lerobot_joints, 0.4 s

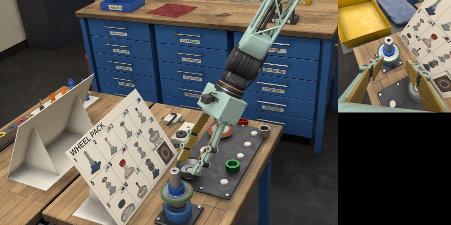R joints -24 33 117 94 18 58, 752 433 160, 33 48 -81, 83 -56 0, 74. Torso joints 145. Camera 239 1397 977, 44 -74 -50, -88 -46 -9
{"j1.pos": -24.0, "j2.pos": 33.5, "j3.pos": 116.7, "j4.pos": 94.5, "j5.pos": 17.7, "j6.pos": 58.4, "grip.pos": 42, "t1.pos": 145.4}

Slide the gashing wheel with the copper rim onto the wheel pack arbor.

{"j1.pos": -17.0, "j2.pos": 33.0, "j3.pos": 121.3, "j4.pos": 106.7, "j5.pos": 18.0, "j6.pos": 46.1, "grip.pos": 65, "t1.pos": 145.3}
